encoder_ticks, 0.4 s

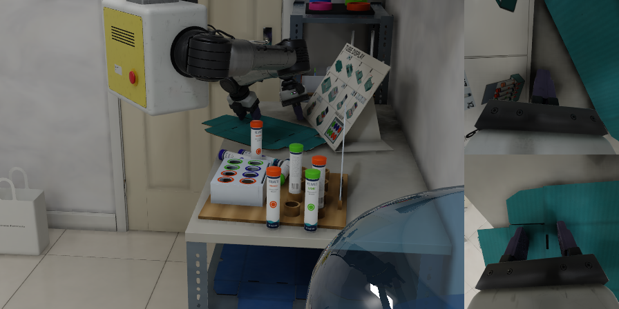R joints 82 -15 -113 81 52 -67 90, 460 226 889, 49 17 -85, 36 -93 3, 52. L joints 77 32 -98 76 95 -54 -79, 621 146 881, 11 -36 -93, -85 44 -28, 0. Torso joints 360. Base. Camera -741 -1607 1528, 49 80 -34, 85 -53 0
2983,1873,768,2964,2635,1291,3070,52,2929,2416,928,2917,3128,1439,1148,0,360,0,0,2048

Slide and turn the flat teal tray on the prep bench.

2990,1896,774,2924,2669,1415,2871,60,2911,2436,959,2867,3178,1410,1073,0,360,0,0,2048
